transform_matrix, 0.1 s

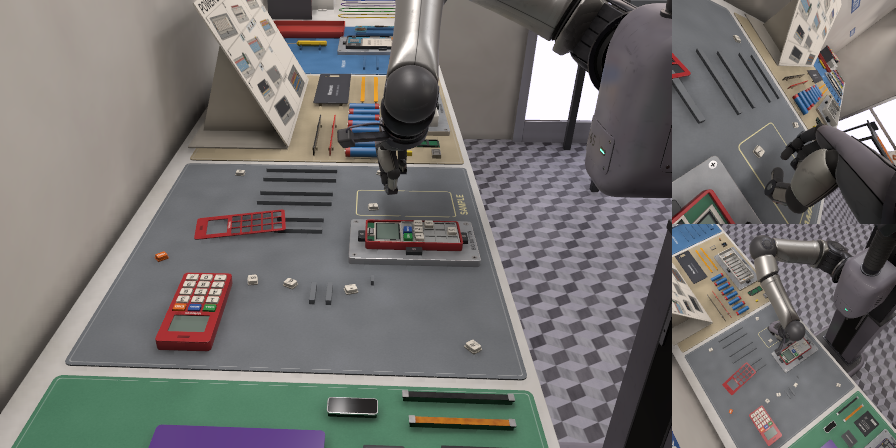R 389 -86 41, -3 2 -100, 14 -99 -3, 6, tips 14 26 91, 15 53 92, 6 36 62, -8 34 55. Base. Camera 417 764 473, 5 -86 -50, -100 -6 -1
matrix: 0.989 0.143 -0.032 0.389 0.144 -0.989 0.025 -0.086 -0.028 -0.029 -0.999 0.041; gripper: 0.006; thumb: 0.014 0.026 0.091; index: 0.015 0.053 0.092; middle: 0.006 0.036 0.062; ring: -0.008 0.034 0.055
base: 0.000 0.000 0.000

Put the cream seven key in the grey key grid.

matrix: 0.984 0.178 -0.005 0.405 0.178 -0.984 0.005 -0.102 -0.004 -0.005 -1.000 0.028; gripper: 0.007; thumb: 0.014 0.025 0.091; index: 0.014 0.053 0.092; middle: 0.005 0.036 0.062
